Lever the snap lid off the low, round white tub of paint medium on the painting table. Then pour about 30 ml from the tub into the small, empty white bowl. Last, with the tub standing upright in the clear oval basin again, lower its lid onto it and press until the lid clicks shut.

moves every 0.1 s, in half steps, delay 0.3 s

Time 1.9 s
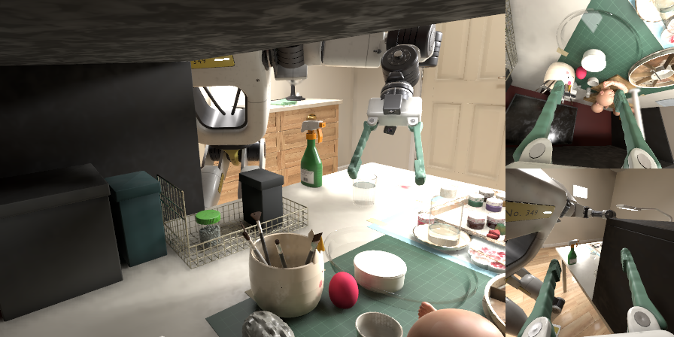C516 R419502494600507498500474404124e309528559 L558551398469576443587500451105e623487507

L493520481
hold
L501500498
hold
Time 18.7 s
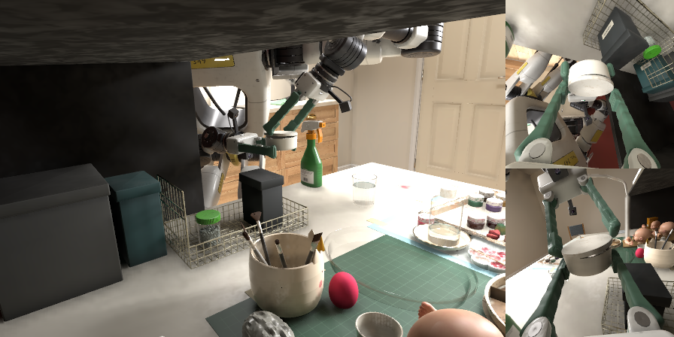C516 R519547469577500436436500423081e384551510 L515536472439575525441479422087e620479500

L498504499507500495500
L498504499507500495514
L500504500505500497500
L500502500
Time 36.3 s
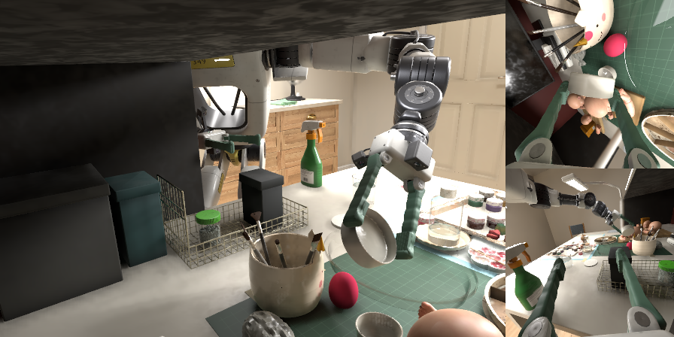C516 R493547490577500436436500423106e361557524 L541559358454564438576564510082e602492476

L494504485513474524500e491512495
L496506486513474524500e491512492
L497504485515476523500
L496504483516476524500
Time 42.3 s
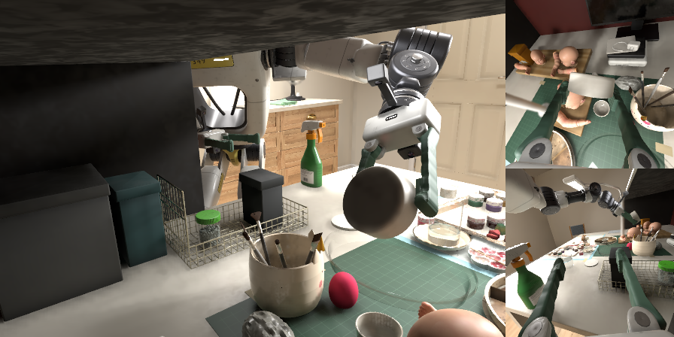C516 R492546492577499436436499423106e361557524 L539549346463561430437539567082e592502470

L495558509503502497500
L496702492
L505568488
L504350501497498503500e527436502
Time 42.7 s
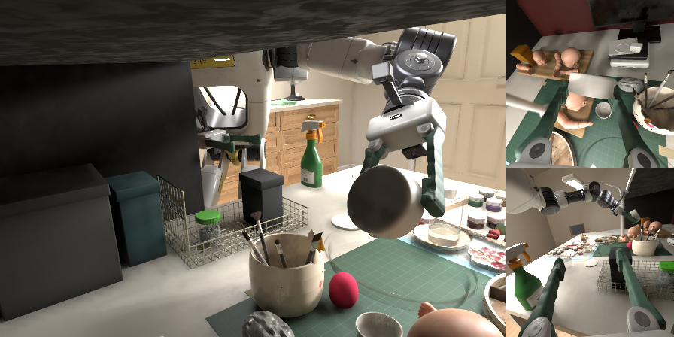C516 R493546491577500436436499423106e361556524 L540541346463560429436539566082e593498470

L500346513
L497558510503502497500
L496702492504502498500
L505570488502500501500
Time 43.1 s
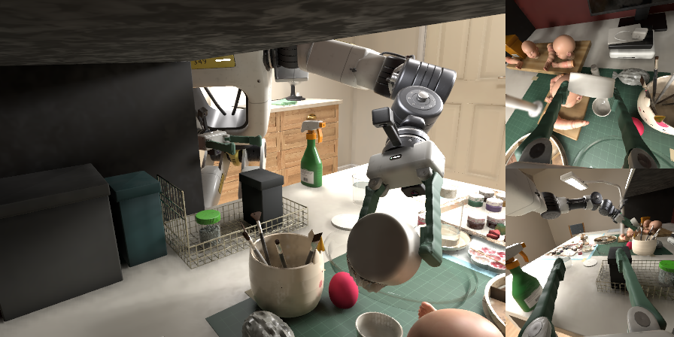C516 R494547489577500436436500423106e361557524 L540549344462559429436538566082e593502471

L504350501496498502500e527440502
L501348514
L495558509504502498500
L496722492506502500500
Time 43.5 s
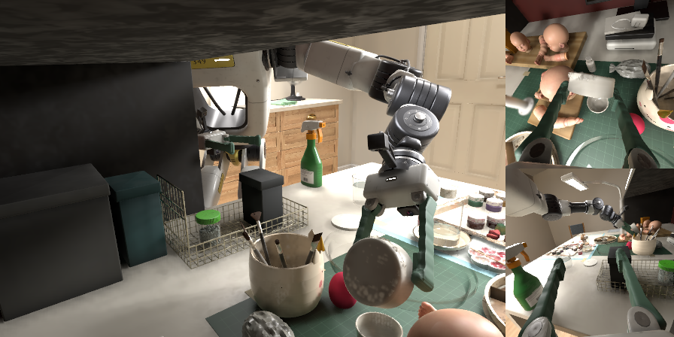C516 R494548489577501436436500423106e361556524 L540557343462560430436538567082e593502471

L505684488
L504568501
hold
hold
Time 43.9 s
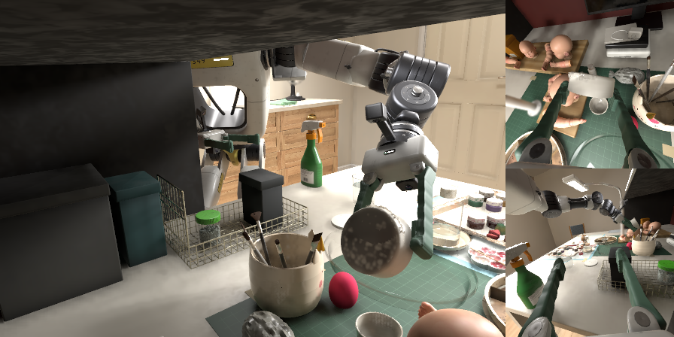C516 R493547491577500436436500423106e361557525 L539564345462562431437537568082e589507470

hold
hold
L502504501
L499502502
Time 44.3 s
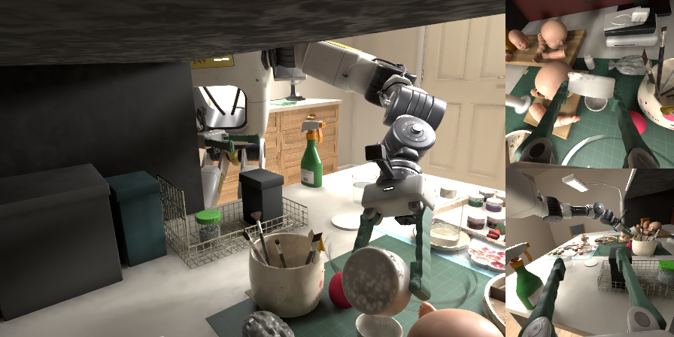C516 R493547491577500436436500423106e361557524 L539571345462561430437538568082e588511471

L500506497
hold
L503504497
hold
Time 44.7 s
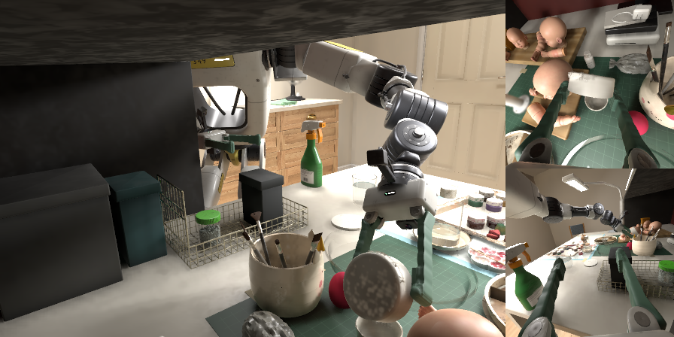C516 R493547491577500436436500423106e361557524 L539572345462561431437538568082e588511470

hold
hold
hold
hold
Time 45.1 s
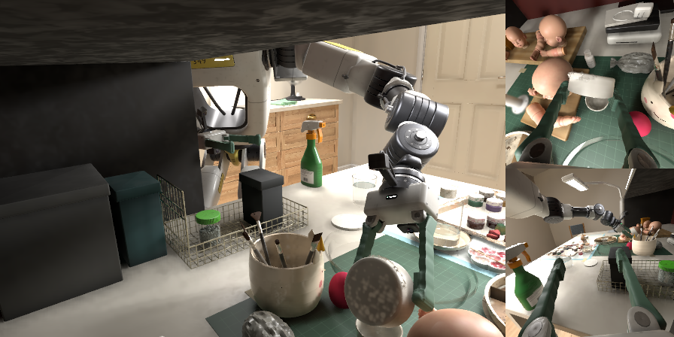C516 R493547490577500436436500423106e361557524 L540573344462561431437537568082e587512470

L500400500494496510500e537466515
L500300503485492521500e565444526
L503334505486492520500
L499536502494498510500
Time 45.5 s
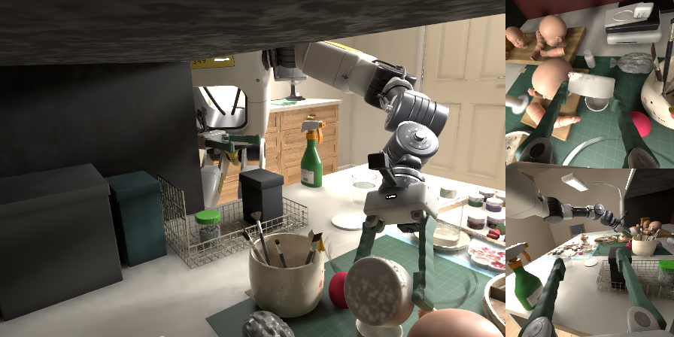C516 R493547490577500436436500423106e361557524 L540573344462561431437537568082e587512470

L498676496
L500558494e495524506
L503348500497498503500e533436501
L504352508
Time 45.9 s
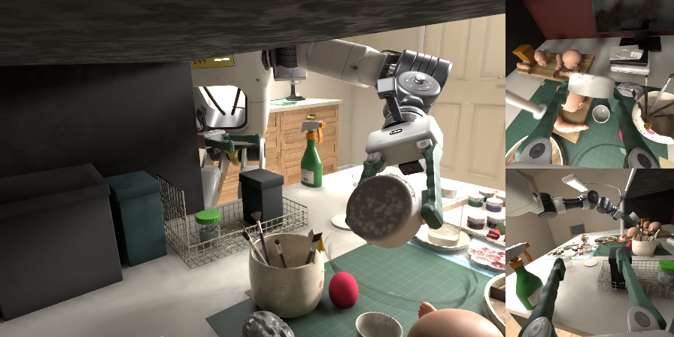C516 R493547491577500436436499423106e361556524 L540551345459552425430535562082e595507474

L495564509503502497500
L494688495
L503542490
L506332500497498503500e534430500
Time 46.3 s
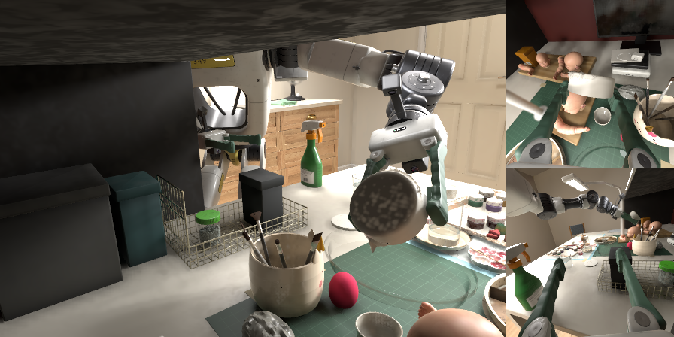C516 R493547491577500436436500423106e361556524 L540544345459550424429535561082e597504475

L501378511
L495602509503500497500
L495680493
L506500490499500502500
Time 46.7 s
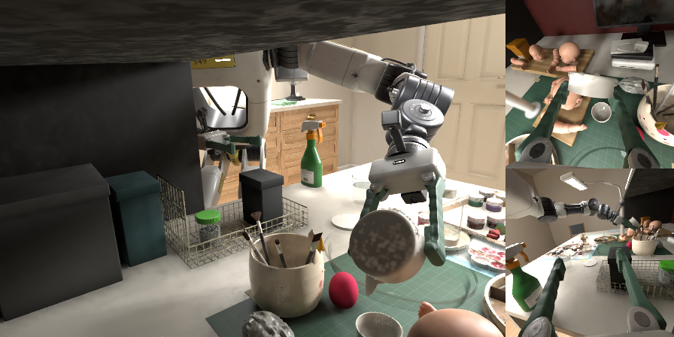C516 R494547489577500436436500423106e361557524 L540549343458549424429534561082e596506475

L506320502499500502500e533426499
L500418513e512460495
L493644505504502498500e469552497
L496658492
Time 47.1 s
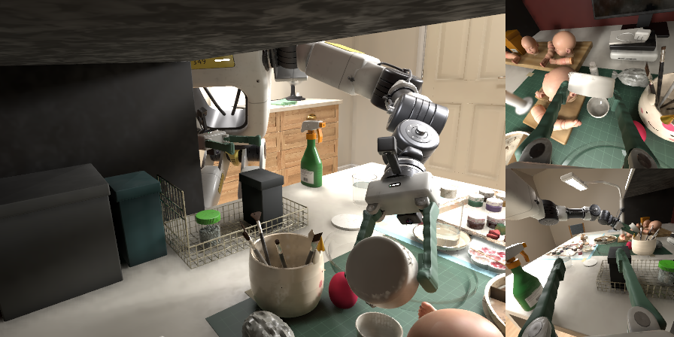C516 R494548489577501436436500423106e361557524 L540561343458550424429534561082e594512476

L506450492499498502500
L505316507498498499500
L496462515
L493674502504502498500e464564496
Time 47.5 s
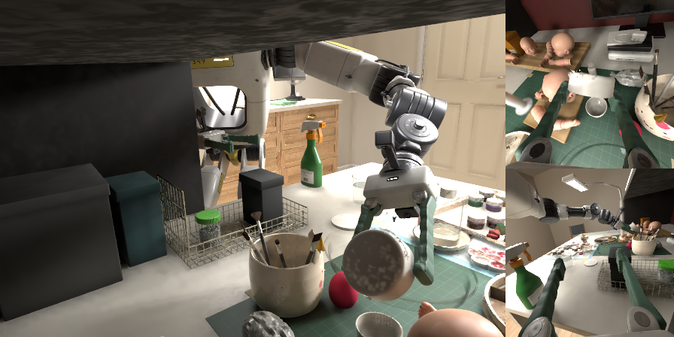C516 R493547490577500436436500423106e361557525 L539566344458551425429534562082e593513475

L499632489e482544503
L506406492497498503500e525458505
L502328510
L496508515503502497500
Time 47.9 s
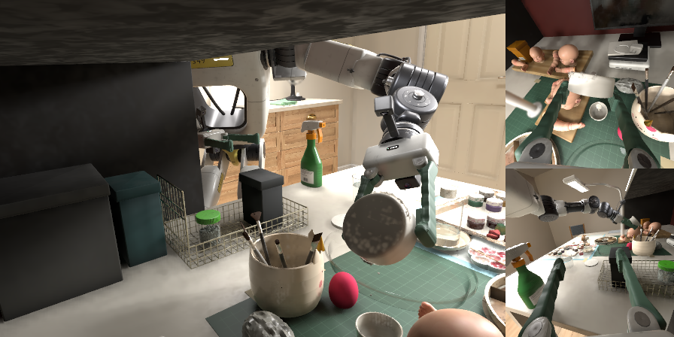C516 R492547492577500436436500423106e361557525 L539560345459552425430534562082e593511474

L494690500
L502592488
L505366497497498500500e530444502
L502350510
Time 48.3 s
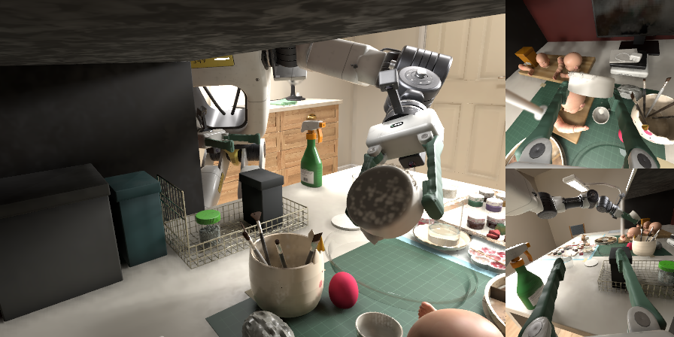C516 R492546492577500436436499423106e361556525 L539555346459551425430534562082e592512475

L494558513503500497500
L494690495
L505548488500500503500e499514504
L506336500499500502500e533428499
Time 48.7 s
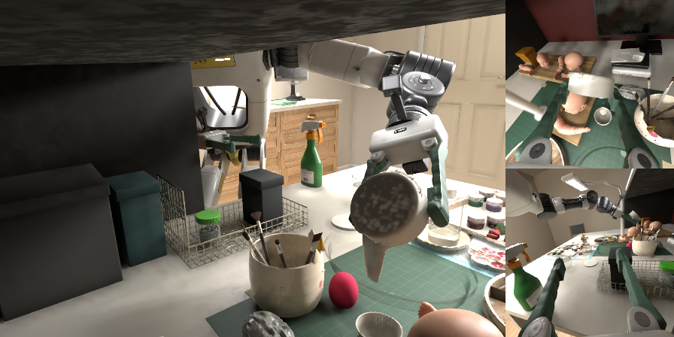C516 R493546491577500436436499423106e361556524 L540543345459550424429535561082e596504475

L501380514e519450495
L494604510504502498500e477540496
L496682492
L506502490
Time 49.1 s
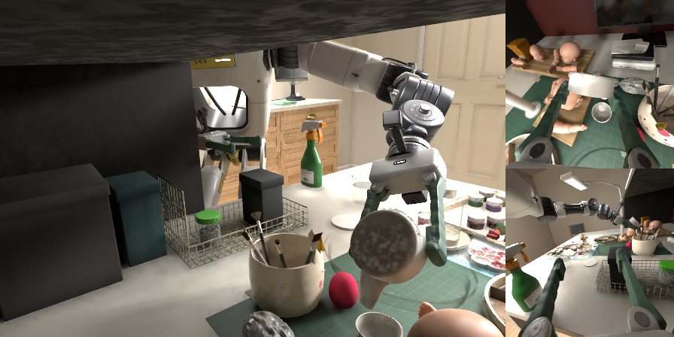C516 R494547489577500436436500423106e361556524 L540549343459549423428534561082e596506475

L503322503498498499500
L497418513e511466496
L492644506504502498500e470552498
L499688492
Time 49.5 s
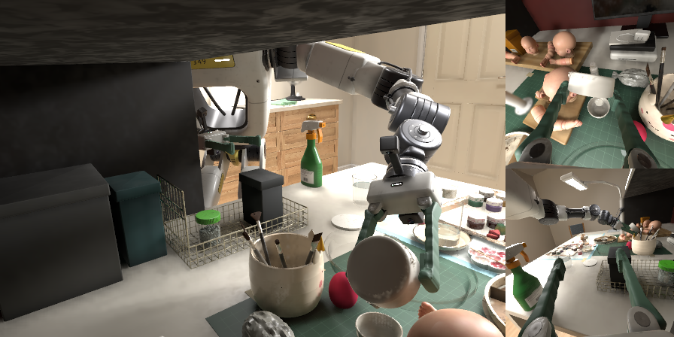C516 R494548489577501436436500423106e361557524 L540561343458550424429534562082e594511475

L506530492
L503414505
L496426515
hold
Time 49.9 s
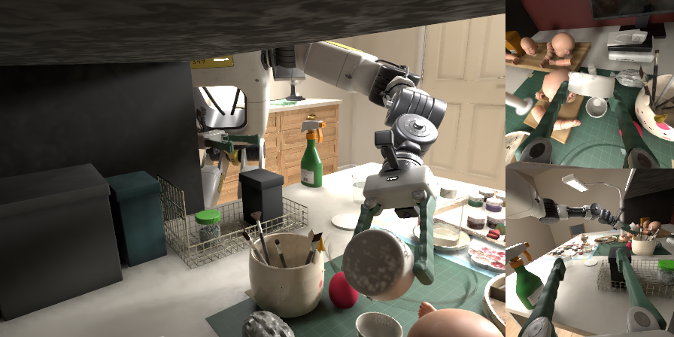C516 R493547490577500436436500423106e361557525 L539567344458551425429534562082e592513475

hold
hold
hold
hold
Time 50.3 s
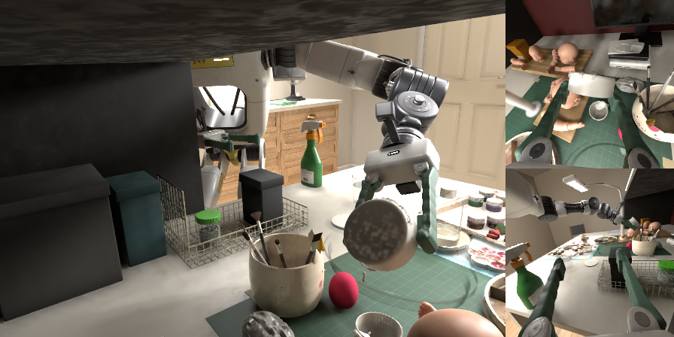C516 R492547491577500436436500423106e361557525 L539554345459551425429534562082e595509475

L499496502
L500498500
L499494504
L498490506
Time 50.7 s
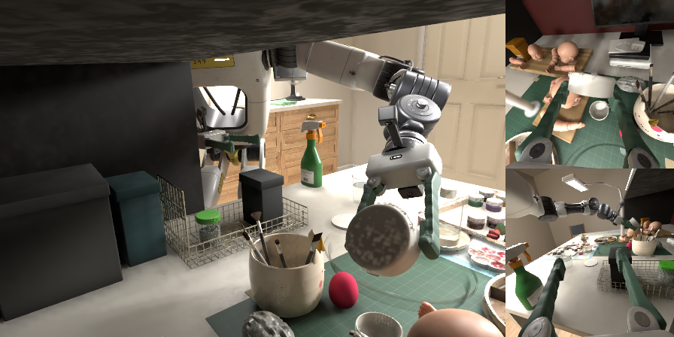C516 R493547491577500436436500423106e361557524 L539555345458551425429534562082e594509475

L498492506
L499496502
hold
hold
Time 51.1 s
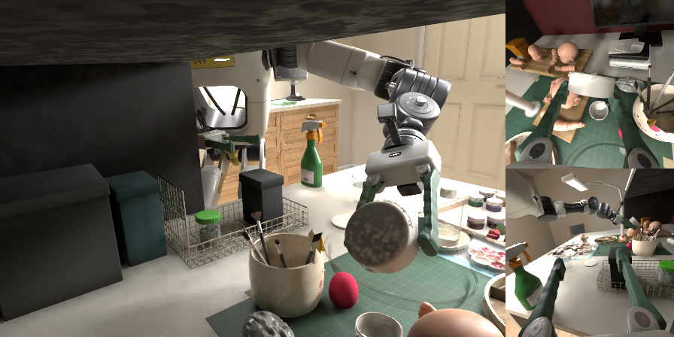C516 R493547490577500436436500423106e361557524 L539554345459551425429534562082e595508475

L499498502
hold
hold
hold
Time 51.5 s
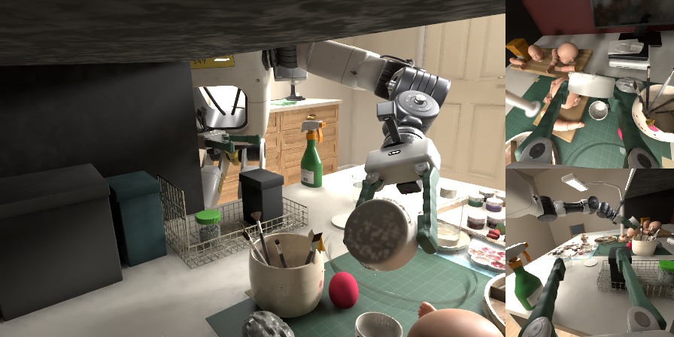C516 R493547490577500436436500423106e361557524 L539554345458551425429534562082e596508475

hold
hold
hold
hold
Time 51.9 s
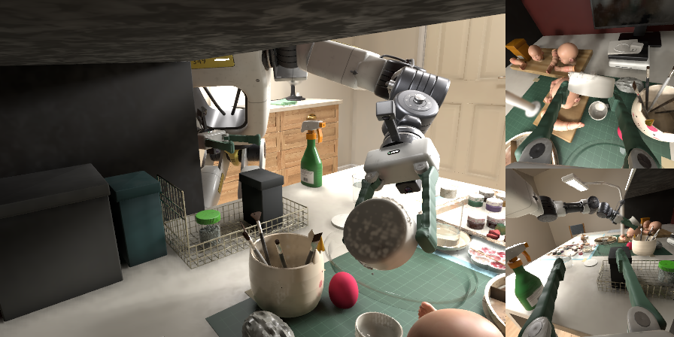C516 R493547490577500436436500423106e361557524 L539554346458551425429534562082e596508476

hold
hold
hold
L500500500
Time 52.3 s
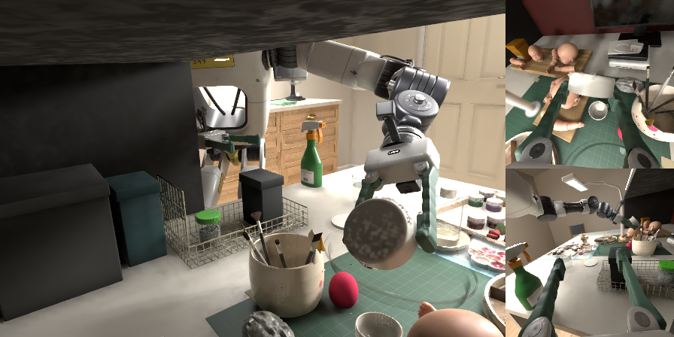C516 R493547490577500436436500423106e361557524 L539554346458551425429534562082e596508476

hold
hold
hold
hold
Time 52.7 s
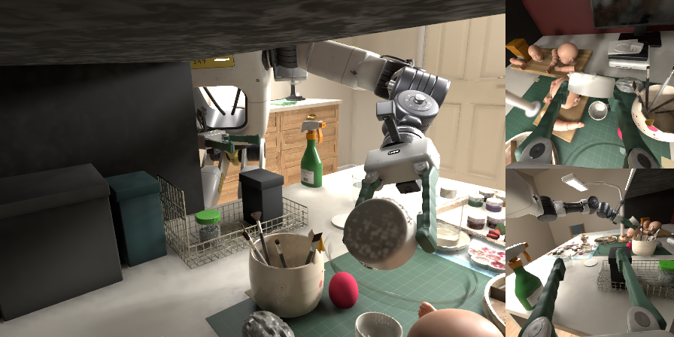C516 R493547490577500436436500423106e361557524 L539554346458551425429534562082e596508476

hold
hold
hold
L517498511
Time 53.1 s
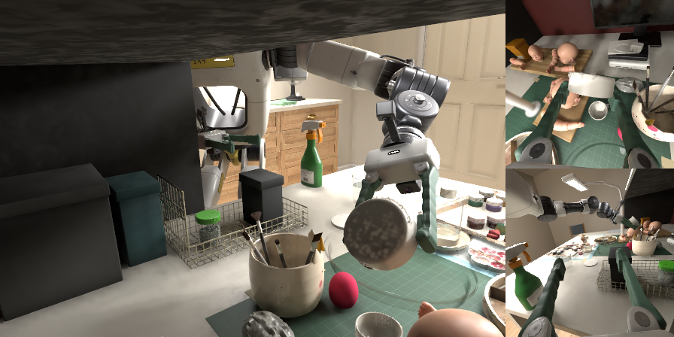C516 R493547490577500436436500423106e361557524 L539554346458551425429534562082e596508476

L530498520
L524498515
L506490505
L500442500498500499500
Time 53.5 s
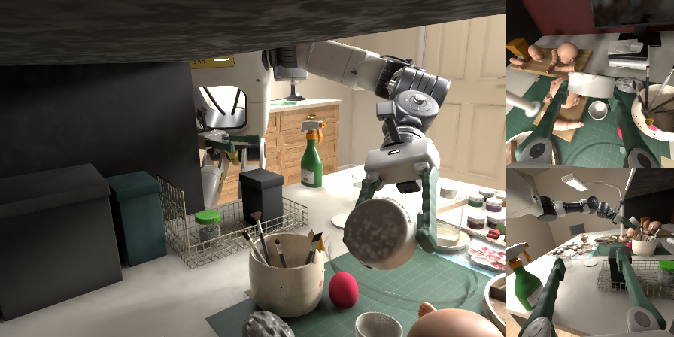C516 R493547490577500436436500423106e361557524 L540554346459551425429534562082e597508477

L500416500497500500500e514466502
L502538501500500500500e496510499
L500674500503500500500e470566498
L498578496e489532504
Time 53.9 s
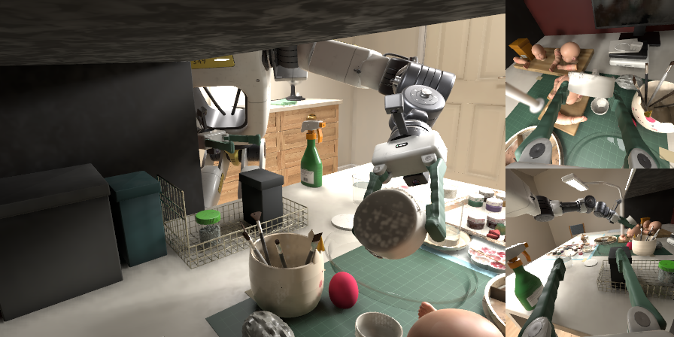C516 R493547490577500436436500423106e361557524 L543549348459551424429535562082e600506479

L503370497496498502500e524450502
L503340505
L497536510503502497500
L495690496503502500500
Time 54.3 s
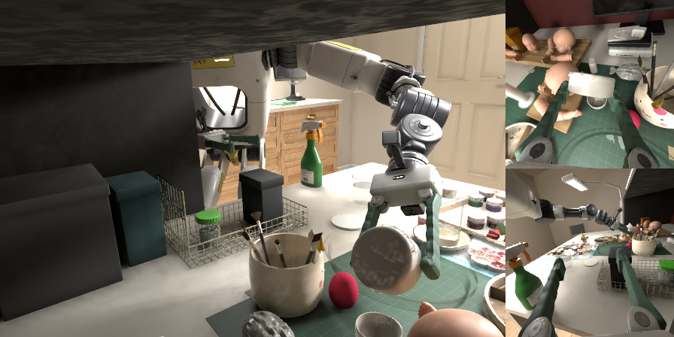C516 R493547490577500436436500423106e361557524 L543562348458551425429534562082e598511479

L503582490
L504366498496498502500e527444502
L502334510
L497532510503500497500
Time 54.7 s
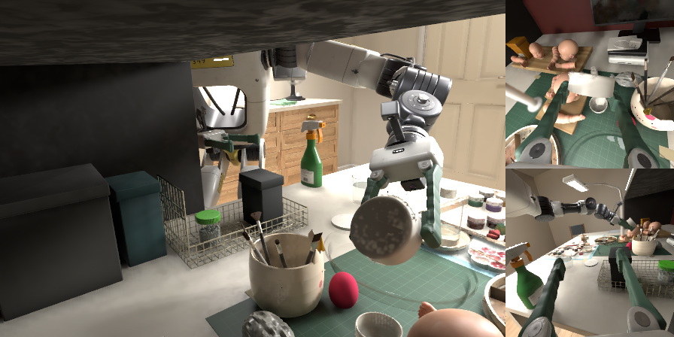C516 R493547491577500436436500423106e361557525 L542561349458552425430534563082e597511478

L497694495
L503586490
L506366500496500502500e527444502
L502334510498500499500
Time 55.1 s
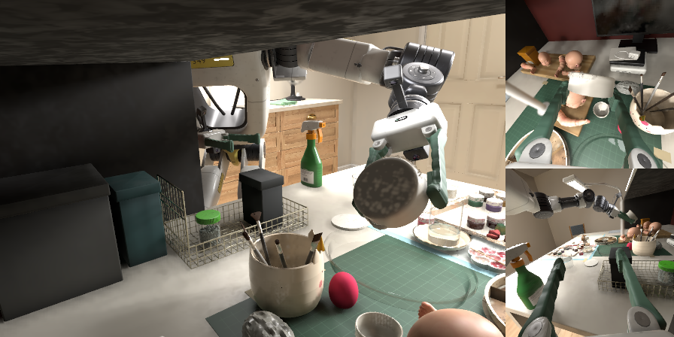C516 R492546492577499436436499423106e361557525 L543547350459551424430535562082e600505478

L494532510503500497500
L495694493504500501500
L505586488500500503500
L506366500496500502500e527444502
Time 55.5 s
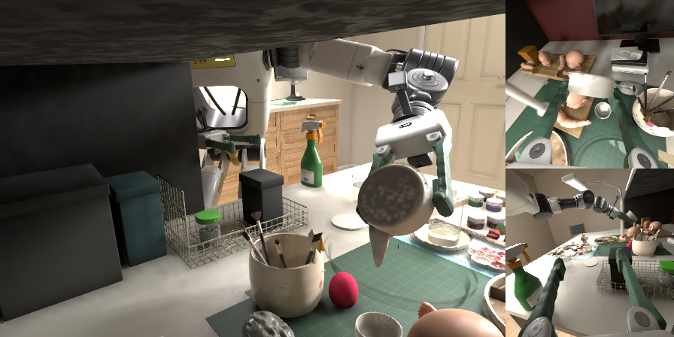C516 R493546492577500436436499423106e361557525 L543541349459550424429536561082e600505478

L501334511
L494532510503500497500
L497696495503500500500
L505586488
